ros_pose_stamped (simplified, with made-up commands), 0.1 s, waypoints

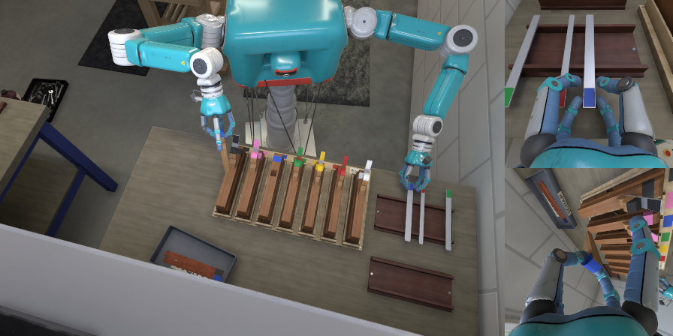R 490 -220 290, 55 5 -83, -8 100 0, 11, tips 0 -11 121, 75 0 122, 0 13 121, -75 0 122. L 576 413 18, 78 -21 -59, 21 -80 57, 33, tips 0 23 123, 24 0 123, 0 -24 123, -23 0 123. Base. Camera 998 -87 1126, -43 -5 -90, 3 100 -7
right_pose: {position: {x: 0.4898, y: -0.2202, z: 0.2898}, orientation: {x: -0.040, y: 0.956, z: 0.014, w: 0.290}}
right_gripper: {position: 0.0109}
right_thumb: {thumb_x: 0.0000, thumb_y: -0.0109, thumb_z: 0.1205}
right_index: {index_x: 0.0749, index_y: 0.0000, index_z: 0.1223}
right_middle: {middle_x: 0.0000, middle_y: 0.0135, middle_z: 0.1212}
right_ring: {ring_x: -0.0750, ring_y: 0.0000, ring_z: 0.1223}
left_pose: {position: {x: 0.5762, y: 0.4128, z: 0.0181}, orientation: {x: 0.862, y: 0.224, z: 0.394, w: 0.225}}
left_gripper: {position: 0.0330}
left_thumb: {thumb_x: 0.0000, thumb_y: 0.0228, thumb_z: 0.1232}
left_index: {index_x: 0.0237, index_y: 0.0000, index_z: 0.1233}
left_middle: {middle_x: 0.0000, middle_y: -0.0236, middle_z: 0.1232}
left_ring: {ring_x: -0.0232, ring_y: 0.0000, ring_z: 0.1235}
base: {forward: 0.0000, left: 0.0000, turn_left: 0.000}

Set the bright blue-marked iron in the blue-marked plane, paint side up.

right_pose: {position: {x: 0.4902, y: -0.2201, z: 0.2900}, orientation: {x: -0.041, y: 0.956, z: 0.012, w: 0.291}}
right_gripper: {position: 0.0000}
right_thumb: {thumb_x: 0.0000, thumb_y: 0.0156, thumb_z: 0.1001}
right_middle: {middle_x: 0.0000, middle_y: -0.0261, middle_z: 0.0803}
right_ring: {ring_x: -0.0749, ring_y: 0.0000, ring_z: 0.1224}
left_pose: {position: {x: 0.5769, y: 0.4100, z: 0.0146}, orientation: {x: 0.851, y: 0.219, z: 0.412, w: 0.241}}
left_gripper: {position: 0.0071}
left_thumb: {thumb_x: 0.0000, thumb_y: 0.0093, thumb_z: 0.1234}
left_index: {index_x: 0.0096, index_y: 0.0000, index_z: 0.1234}
left_middle: {middle_x: 0.0000, middle_y: -0.0095, middle_z: 0.1234}
left_ring: {ring_x: -0.0091, ring_y: 0.0000, ring_z: 0.1237}
base: {forward: 0.0001, left: 0.0000, turn_left: 0.000}
